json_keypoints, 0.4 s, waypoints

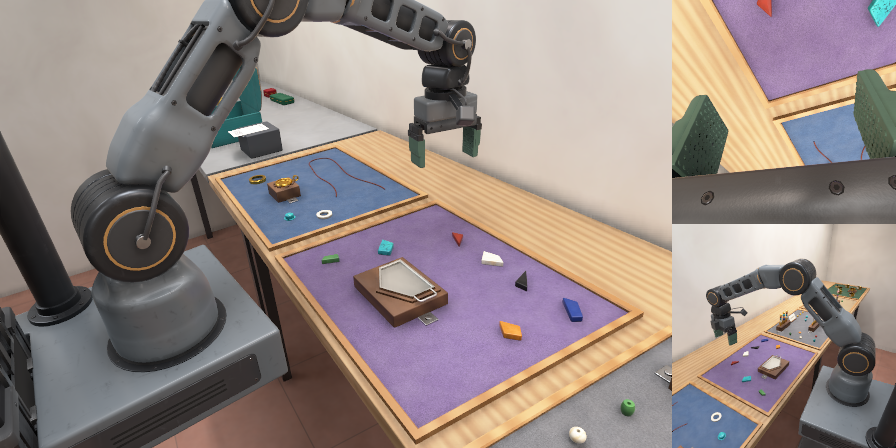R 598 14 172, -2 0 -100, -96 29 2, 94. Base. Camera 21 -557 477, 44 76 -47, 83 -55 -11
{"arm": {"points": [599.7, 14.1, 292.4, 652.3, -2.3, 171.5, 543.1, 30.5, 173.3]}, "base": [0.0, 0.0, 0.000]}

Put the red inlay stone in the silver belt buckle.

{"arm": {"points": [634.1, 45.2, 275.4, 684.1, 20.0, 154.9, 582.4, 71.5, 156.0]}, "base": [0.1, 0.0, 0.000]}
